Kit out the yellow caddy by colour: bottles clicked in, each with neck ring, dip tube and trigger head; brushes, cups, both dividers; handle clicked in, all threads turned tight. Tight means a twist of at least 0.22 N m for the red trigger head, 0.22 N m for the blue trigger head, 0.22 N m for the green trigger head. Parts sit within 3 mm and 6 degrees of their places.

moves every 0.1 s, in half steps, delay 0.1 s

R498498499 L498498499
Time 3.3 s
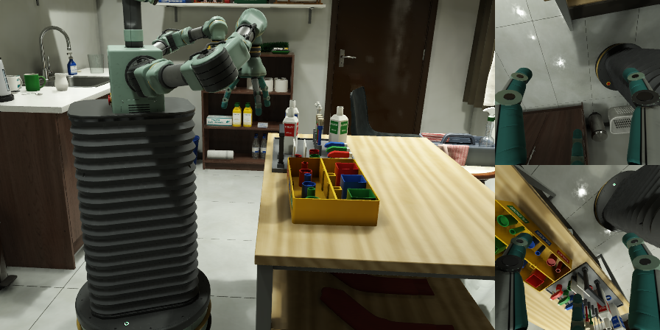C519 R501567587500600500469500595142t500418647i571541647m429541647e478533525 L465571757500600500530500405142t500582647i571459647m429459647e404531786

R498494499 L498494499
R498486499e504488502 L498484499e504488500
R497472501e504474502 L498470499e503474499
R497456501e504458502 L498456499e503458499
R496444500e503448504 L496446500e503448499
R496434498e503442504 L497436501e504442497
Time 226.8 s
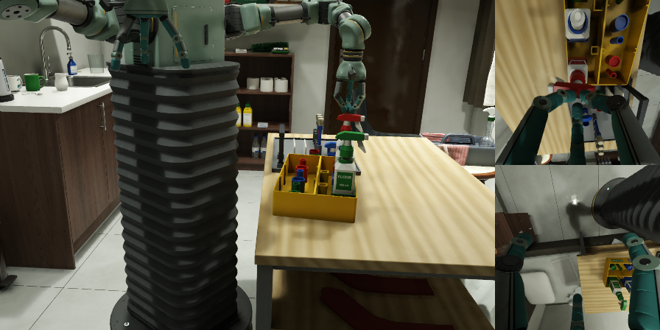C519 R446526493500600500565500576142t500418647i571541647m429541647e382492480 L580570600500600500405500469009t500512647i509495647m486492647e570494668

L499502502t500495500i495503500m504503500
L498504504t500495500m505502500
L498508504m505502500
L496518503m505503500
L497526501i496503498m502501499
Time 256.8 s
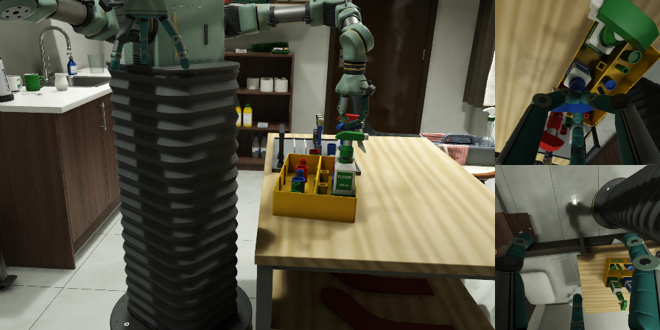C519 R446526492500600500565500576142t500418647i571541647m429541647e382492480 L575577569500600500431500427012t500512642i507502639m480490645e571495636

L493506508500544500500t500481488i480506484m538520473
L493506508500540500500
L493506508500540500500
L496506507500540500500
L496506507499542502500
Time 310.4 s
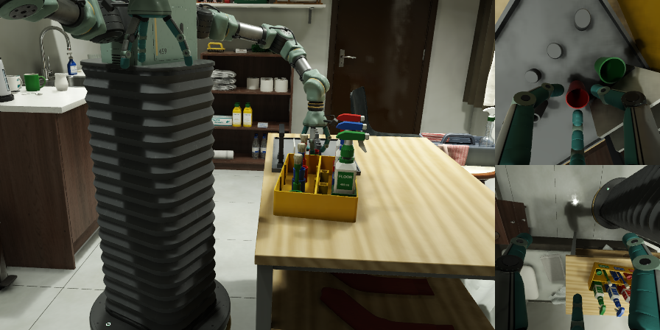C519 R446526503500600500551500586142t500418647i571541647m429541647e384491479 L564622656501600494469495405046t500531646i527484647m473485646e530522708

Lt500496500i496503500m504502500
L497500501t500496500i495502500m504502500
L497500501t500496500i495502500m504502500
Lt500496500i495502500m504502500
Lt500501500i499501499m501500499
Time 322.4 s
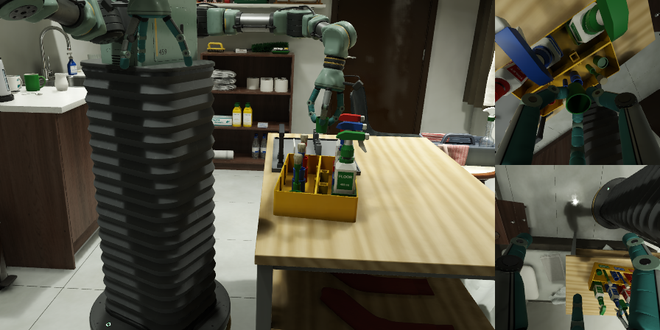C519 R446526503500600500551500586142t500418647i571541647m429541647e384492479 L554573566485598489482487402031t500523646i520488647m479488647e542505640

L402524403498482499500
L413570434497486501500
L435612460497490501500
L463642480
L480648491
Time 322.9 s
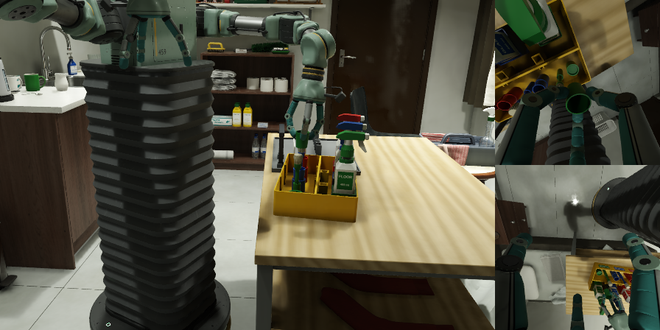C519 R445526503500600500551500586142t500418647i571541647m429541647e384492479 L537582545487598487495486401031t500523646i520488647m479488647e535512623

L490632497
L495604502
L496562503
hold
L500504504
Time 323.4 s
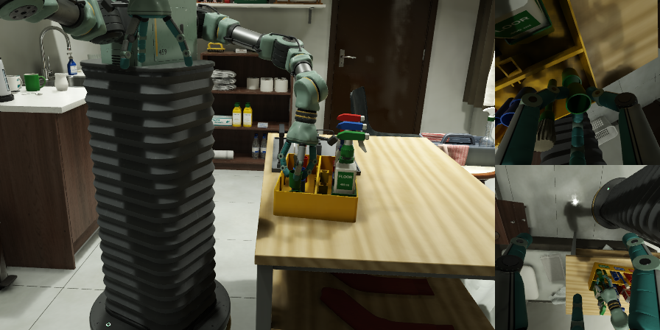C519 R446526503500600500551500586142t500418647i571541647m429541647e384492479 L534608544486598486496486401031t500523646i520488647m479488647e530529619

hold
hold
hold
hold
hold
L499496506i489507495m512505495
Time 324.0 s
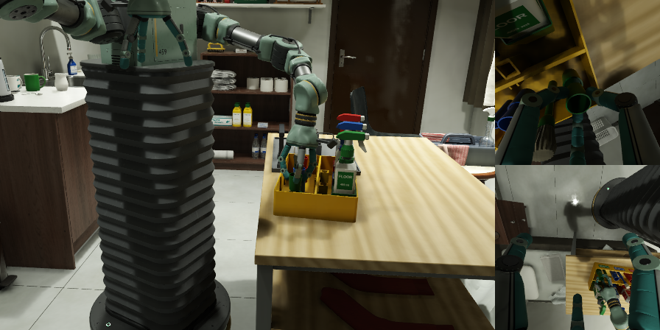C519 R446526503500600500551500586142t500418647i571541647m429541647e384492479 L534609544487598486496485401031t500523646i520488647m479488647e530530619

hold
L500496504
hold
hold
L499502502502500496500
L500506500504500493500
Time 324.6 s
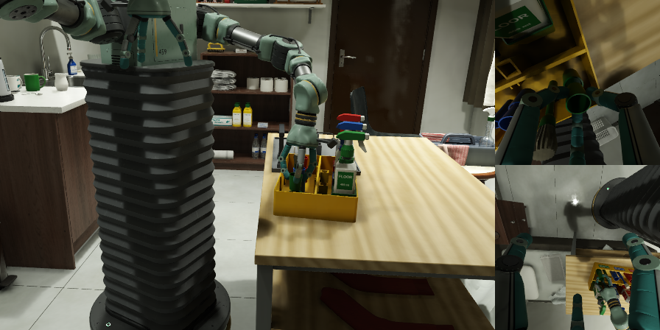C519 R446526503500600500551500586142t500418647i571541647m429541647e384492479 L535609544487598486496485401031t500523646i520489647m480488646e530530619

hold
L499502502
L500506504m511506496
L500514504
L500520504
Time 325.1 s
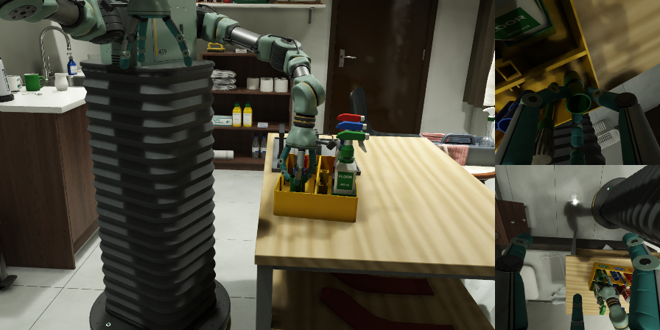C519 R446526503500600500551500586142t500418647i571541647m429541647e384492479 L535611543490599488496487401031t500523646i520489647m480488646e529530617

L498520504
L498512504
hold
hold
hold
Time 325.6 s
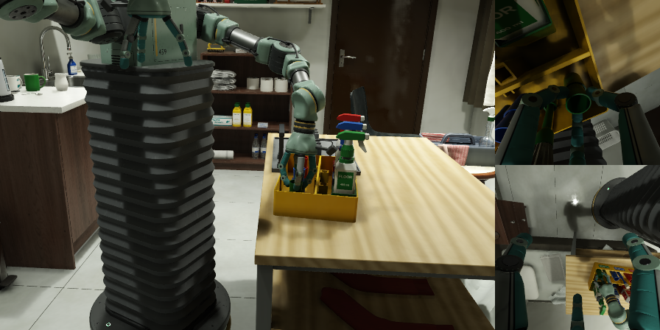C519 R446526503500600500551500586142t500418647i571541647m429541647e384492479 L535615544490599488496487401031t500523646i520489647m480488647e528533617

Lt500496499i494503498m505503498
Lt500499500i499500500m501500500
L498496504t500501500i501499500m499499500
L498490504t500503500i502499500m498499500
L498464504t500504500i503498500m497498500
L500432504t500498499i497502499m503502499
L500396509500498500500t500493498i492505497m508505497
L500372516502494501500t500489497i488507495m512507495
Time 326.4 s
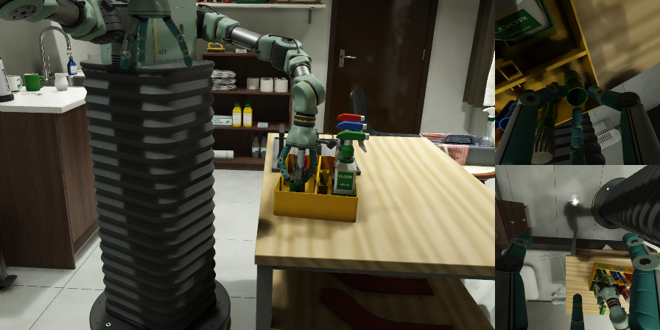C519 R446526503500600500551500586142t500418647i571541647m429541647e384492479 L535608544490599488496487401034t500525646i521488647m478487647e530530618

L503362529504488502500t500496501i497502501m503502501
L506362547504480502500t500502501i502499501m498499501
L512380575507466504500t500499500i498501500m502501500
L517402603509452505500t500500501i501499501m499500501
L522440631511440504500e536468613
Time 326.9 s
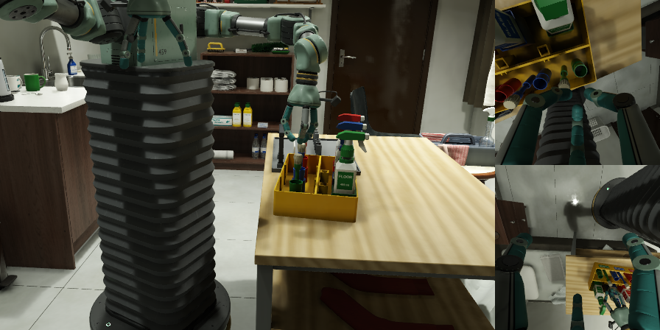C519 R446526503500600500551500586142t500418647i571541647m429541647e384492479 L536580553491599489511490401020t500519646i515492645m485491645e537511627

L527472647513432505500
L528500657513426505500
L528516658513424505500
L528524658512424502500
L527524656512426502500
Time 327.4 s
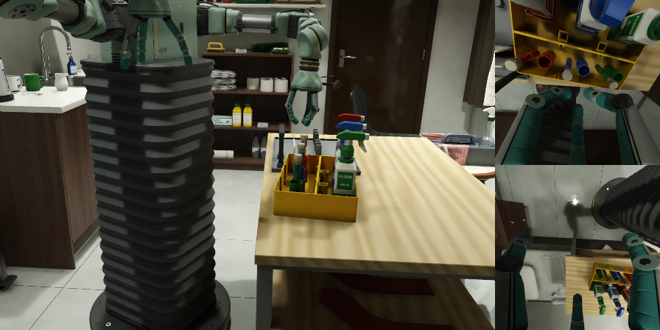C519 R446526503500600500551500586142t500418647i571541647m429541647e384491479 L542577584492599493559499419022t500520647i516490647m483491646e544508655

L528524657512426502500
L528526657512426502500
L528534654512426500500
L526546649512428500500
L522564631510438499500
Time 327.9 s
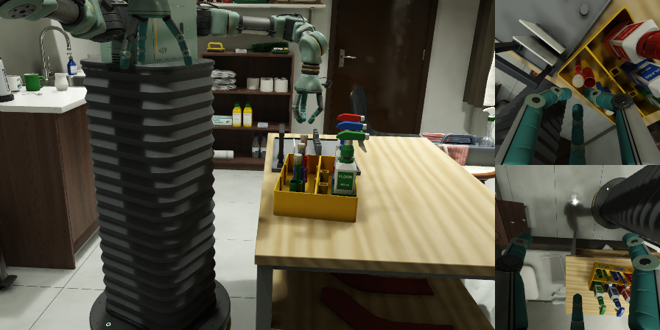C519 R446526503500600500551500586142t500418647i571541647m429541647e384491479 L548584618494600498593505463022t500520647i516490647m483491646e541511685

L518580605507450499500
L510586569505468498500
L506582540503482499500
L501554514
L500526504
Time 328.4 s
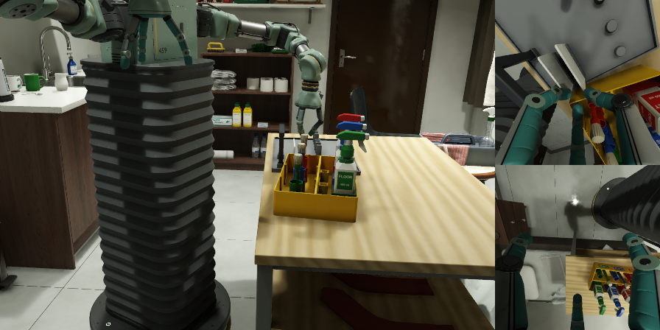C519 R446526503500600500551500586142t500418647i571541647m429541647e384491479 L552601636494600500600506492022t500520647i516490647m483491646e535519700

hold
L497498501
hold
hold
hold
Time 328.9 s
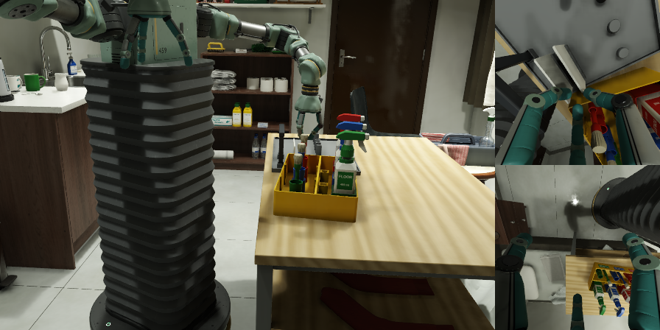C519 R446526503500600500551500586142t500418647i571541647m429541647e384491479 L552603636495600500600505493022t500520647i516490647m483491646e535521700

hold
L498498499
hold
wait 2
L497514501
L498530499
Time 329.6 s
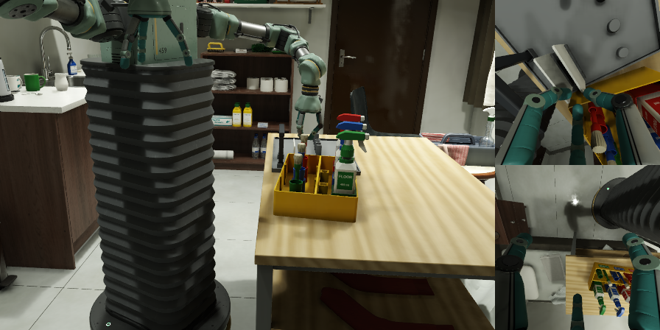C519 R446526503500600500551500586142t500418647i571541647m429541647e384491479 L552603636495600500600505493022t500520647i516490647m483491646e535521699

L498542499
L500542500t500495499i497502500m504502500
L499530502t500494499i496503500
Lt500494500i496503500m505502500
L499504502t500496500i496503500m505502500
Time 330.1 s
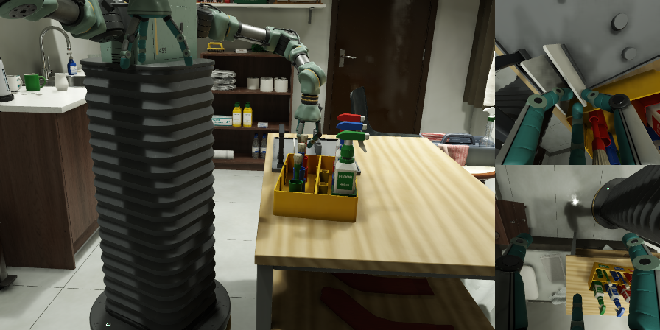C519 R446526503500600500551500586142t500418647i571541647m429541647e384491479 L552611635494600500600506492015t500515646i514492647m486492647e535525698

Lt500496500i495502500m504502500
L499500502t500495500i495502500m504503500
Lt500501500i495503500m505503500
Lt500501500i495504500
Li495504499m506504499
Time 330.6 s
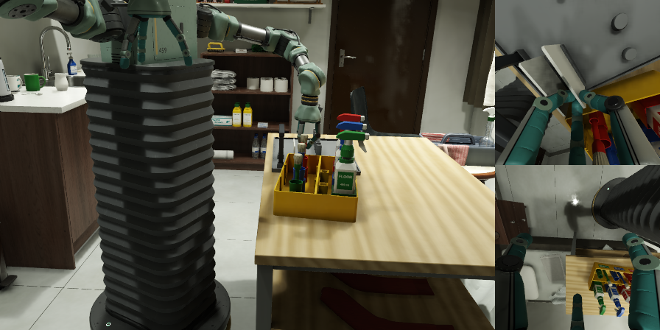C519 R446526503500600500551500586142t500418647i571541647m429541647e384491479 L552611635495600500600505493006t500512647i508494648m492494648e535525697

Lt500492497i493505495m507505495
L497494501t500486493i486509489m514509489
L497470501t500481490i480512484m519512484
L497438501
L501402498m518511487
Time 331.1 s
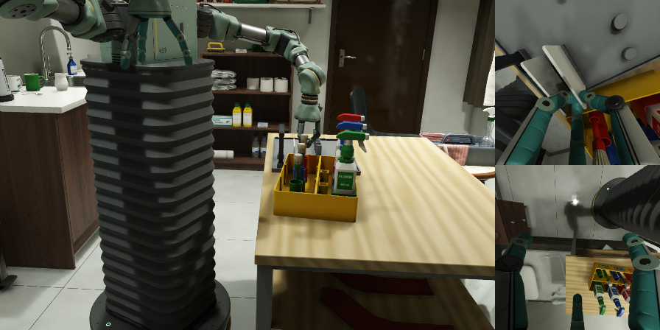C519 R446526503500600500551500586142t500418647i571541647m429541647e384491479 L552609635495600500600505493000t500511646i506496646m494496646e535525698

L502380492500504500500
L510370478500512500500
L518374459500522500500m518511486
L529396429500538500500
L537424404501554498500e537450402
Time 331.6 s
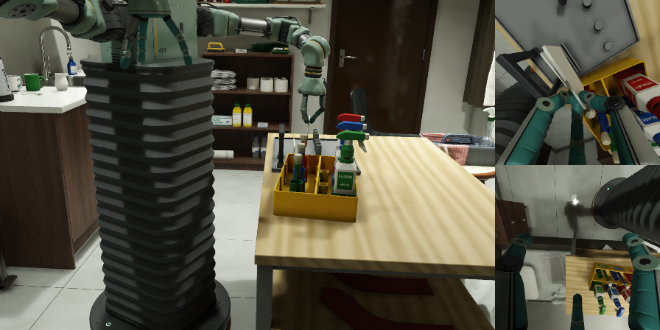C519 R446526503500600500551500586142t500418647i571541647m429541647e384491479 L554584631495600500599505485000t500510646i506496646m495496646e536513698

L523448383499570497500
L499462372499582497500
L471466370499588497500
L451468373499590497500
L434470380501590498500
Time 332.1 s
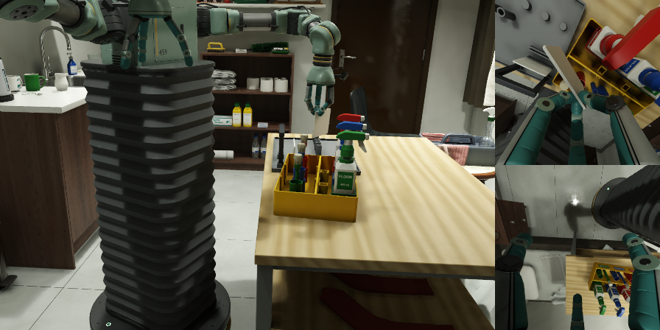C519 R446526503500600500551500586142t500418647i571541647m429541647e384492479 L556574605497600503576504435000t500510646i506496646m495496646e543505675

L425470382500590500500
L419472385500592500500
L419476385500590500500
L421500393502586501500
L429528404502576501500
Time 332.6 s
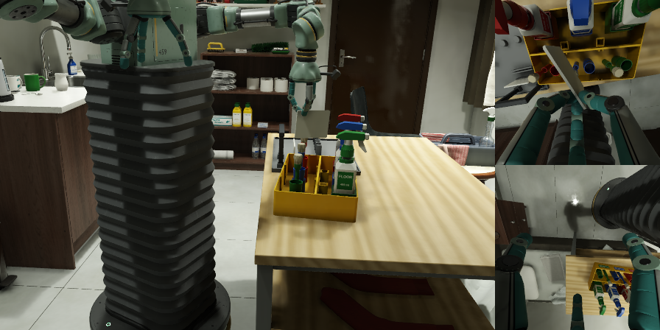C519 R446526503500600500551500586142t500418647i571541647m429541647e384492479 L540569579500600504518504402000t500510646i506496646m495496646e543498649

L446572427502560501500
L463604450500542500500
L478612477500522500500
L490594493
L497556501497502501500
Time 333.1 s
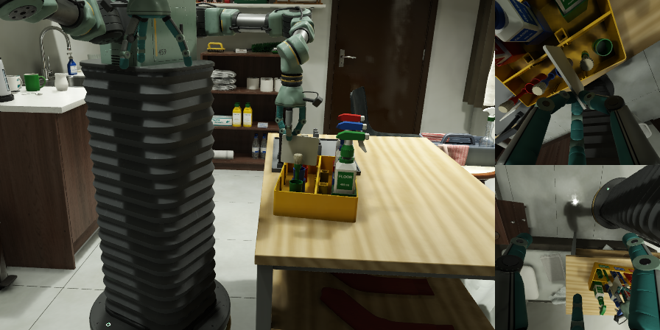C519 R446526503500600500551500586142t500418647i571541647m429541647e384492479 L531586565501600506481506402000t500510646i506496646m495496646e539506630

L498526504
hold
hold
hold
hold
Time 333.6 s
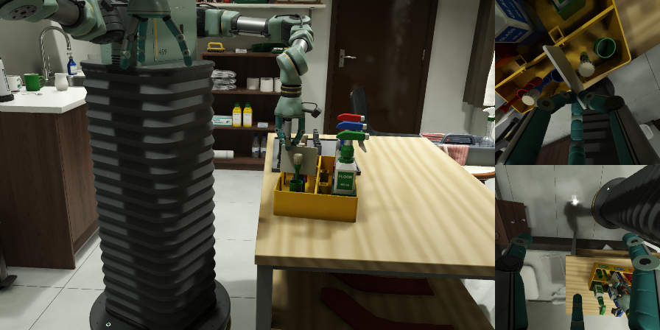C519 R445526503500600500551500586142t500418647i571541647m429541647e384492479 L530592565501600505481505402000t500510646i506496646m495496646e538512629

hold
L502496505
hold
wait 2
L497502505493500496500
L494508506488500493500
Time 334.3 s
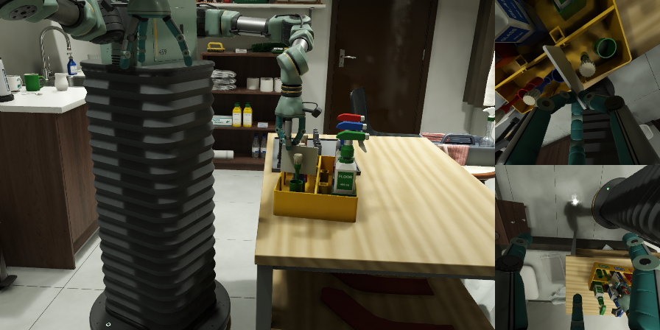C519 R446526503500600500551500586142t500418647i571541647m429541647e384492479 L531592566501600505481505402000t500510646i506496646m495496646e538512630

L494508506488500493500
L497506505
L498516504
L499532502
L499552502
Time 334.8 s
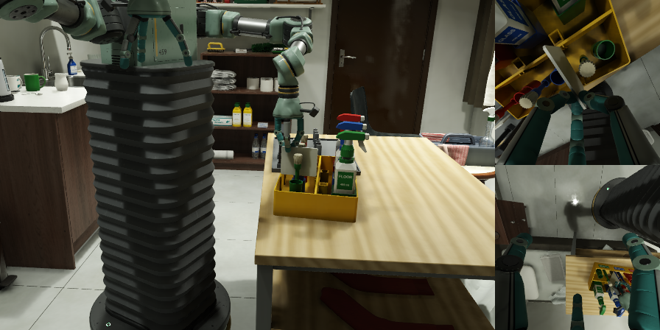C519 R446526503500600500551500586142t500418647i571541647m429541647e384492479 L530594566504600499481500402000t500510646i506496646m495496646e539513633

L499562502
L498568504
L500564504
L500554504
L500540504
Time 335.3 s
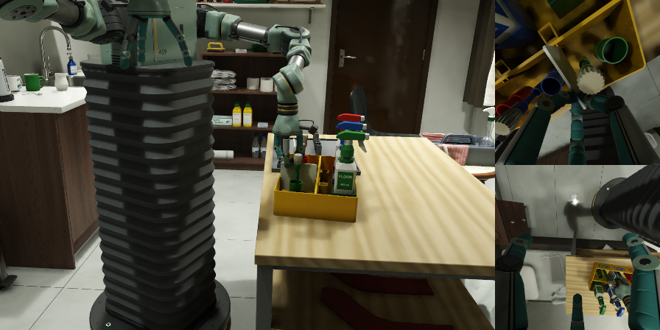C519 R446526503500600500551500586142t500418647i571541647m429541647e384492479 L530607566504600499481500402000t500510646i506496646m495496646e538522631

L498522504
hold
hold
hold
Lt500492496i490506494m509506494
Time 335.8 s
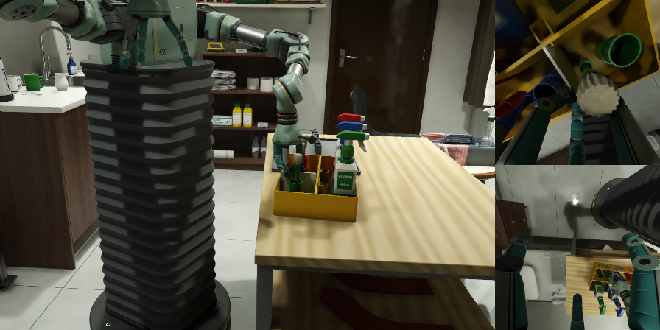C519 R446526503500600500551500586142t500418647i571541647m429541647e384492479 L530613566504600499481500402002t500511647i506495647m494495646e537526631

L499496502t500499500i499500500m501500500
Lt500501500i501499500m499499500
L499490502i500500499m500500499
L500464504t500501499i501500499m499500499
L501432507500496500500t500502499i502500499m498500499
L503400520499486502500t500509499i509496500m492496500
L506384540499474502500t500509500m492496501
L511398572498454504500t500504500m493497501
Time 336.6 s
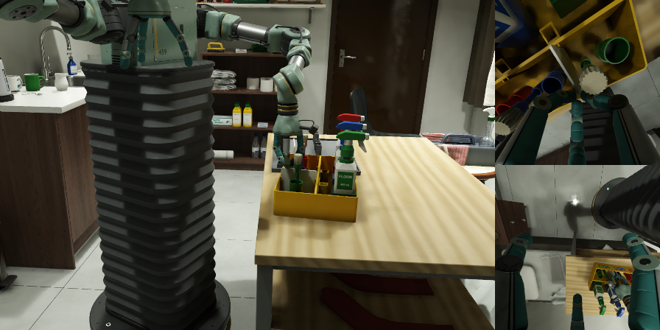C519 R446526503500600500551500586142t500418647i571541647m429541647e384492479 L531604566504600499483500401010t500516646i510494646m491494646e539520633

L515424602498434504500
L521460625499418506500
L524480636499408506500i501500500
L524494640501404507500
L523498642502402505500
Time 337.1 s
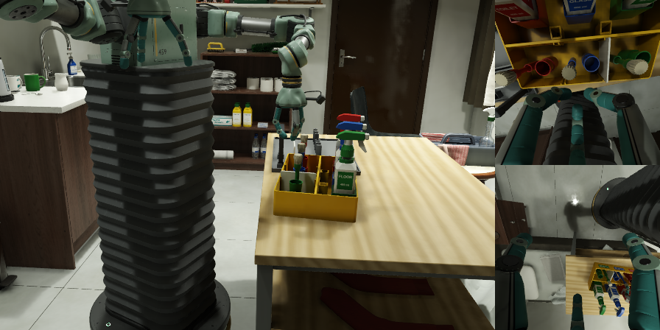C519 R446526503500600500551500586142t500418647i571541647m429541647e384492479 L534589587501600499531499405022t500520646i516490647m484491647e544512655

L522498644503402506500
L521498641503404506500
L520502639503406506500
L520510630504412505500
L519528615504422505500
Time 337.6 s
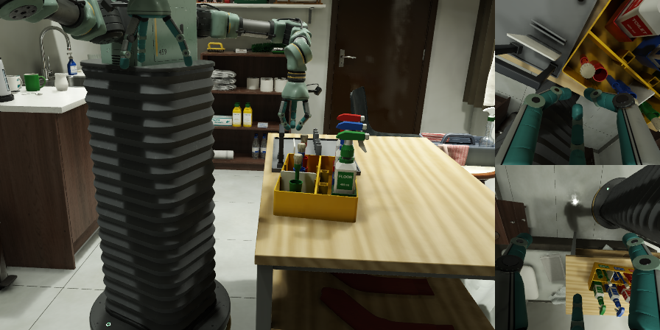C519 R446526503500600500551500586142t500418647i571541647m429541647e384492479 L539589617497600500586502450023t500520646i517490647m484491647e541515687

L516546593505436503500
L509564562504458502500
L506570535502476501500
L501552514
L499526506
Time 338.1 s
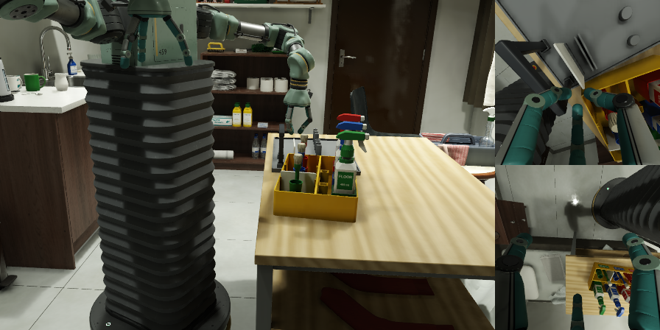C519 R446526503500600500551500586142t500418647i571541647m429541647e384492479 L542599636495600500599505491023t500520646i517490647m484491647e534521702

hold
hold
hold
hold
hold
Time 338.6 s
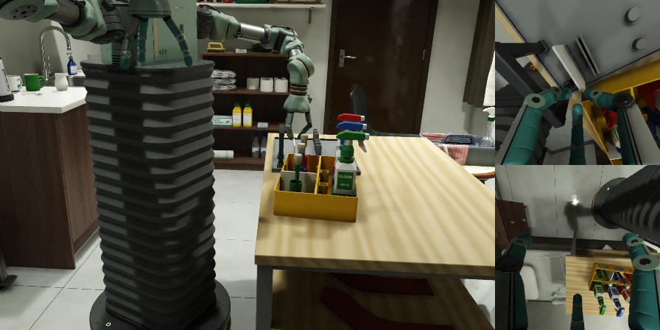C519 R446526503500600500551500586142t500418647i571541647m429541647e384492479 L542603637495600500600505493023t500520646i517490647m484491647e533522703

L498498499
L497498496
hold
hold
hold
L498512504
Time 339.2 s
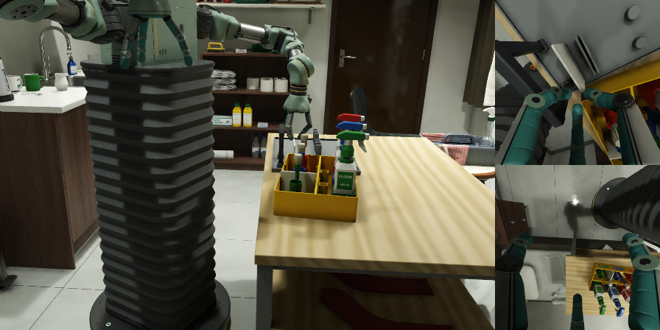C519 R446526503500600500551500586142t500418647i571541647m429541647e384492479 L542603636495600500600505493023t500520646i517490647m484491647e533523702

L498528504
L498542504
L499544502t500497500i496502500m504502500
L500530500t500496500
L497516501t500496500i496503500m504503500
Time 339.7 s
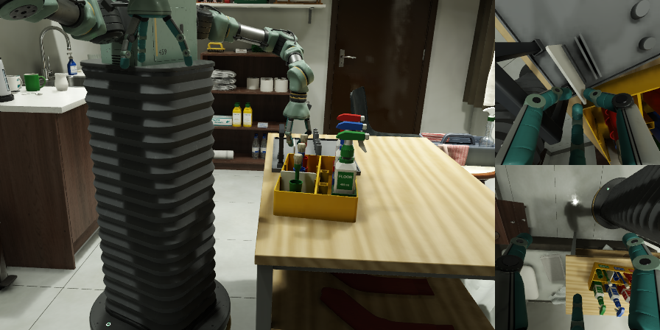C519 R446526503500600500551500586142t500418647i571541647m429541647e384492479 L542610636495600500600505493019t500518646i515491647m485491647e533526701

L497504501t500496500i496503500m504503500
L497502501t500496500i496503500m504503500
Lt500496501i495502500m505502500
Lt500496501i495502500m505502500
L499498502t500501500i495503500m503502500
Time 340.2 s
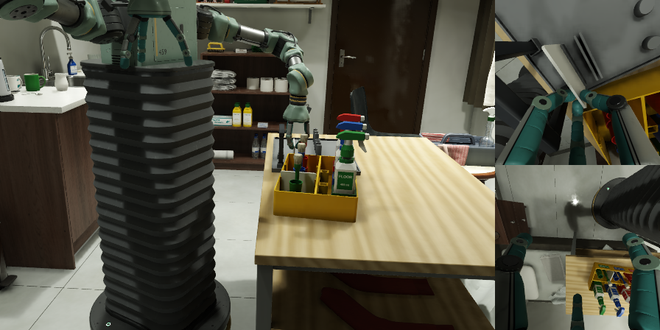C519 R446526503500600500551500586142t500418647i571541647m429541647e384492479 L542611636495600500600505493007t500513647i509494647m491495647e533527701

Li495504499m500501499
Lt500492496i493505495m508505495
L499492502t500485493i486508489m515509489
L499466502t500481491i481511485m521512486
L499434502
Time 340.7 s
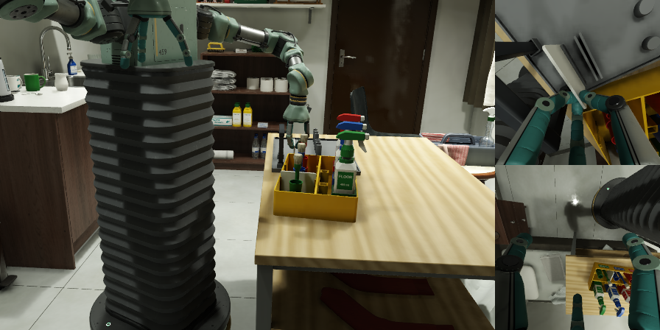C519 R446526503500600500551500586142t500418647i571541647m429541647e384492479 L542611636495600500600505493001t500511646i505496646m494496646e533527701

L498396499
L496372498500502500500
L496356495500506500500t500484491
L496354491500512500500
L494360481500524500500
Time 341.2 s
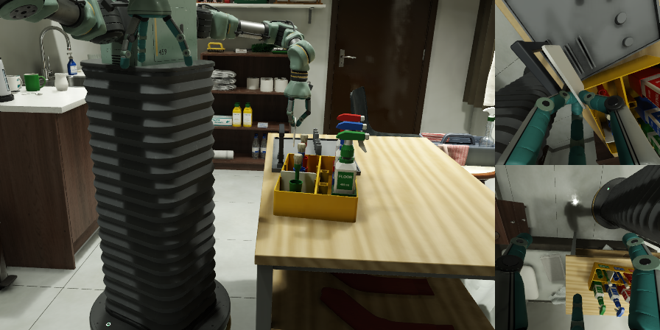C519 R446526503500600500551500586142t500418647i571541647m429541647e384492479 L542587636495600500599505491000t500510646i505496646m494496646e533517704

L494374469500538500500
L491412450500560500500
L488454434501578498500e531462426
L487486424501590498500e533474415
L486496422499596497500e528474411
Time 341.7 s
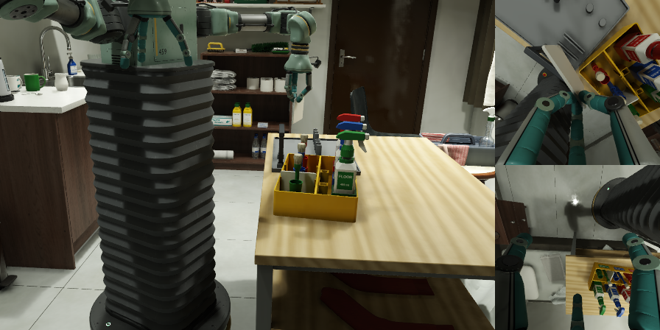C519 R446526503500600500551500586142t500418647i571541647m429541647e384492479 L540567626496600502589504454000t500510646i505496646m494496646e537506697

L486500422498596499500e525480413
L486500422500596500500e521482411
L486496422500596500500
L486498422501596498500
L487510424501594498500
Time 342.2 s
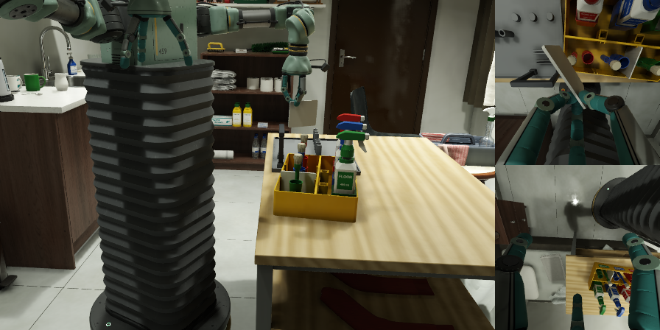C519 R446526503500600500551500586142t500418647i571541647m429541647e384491479 L538567609499600504536504407000t500510646i505496646m494496646e543500678

L488528430502586501500
L491570445502568501500
L494608465502546501500
L495620484500526500500
L497604496
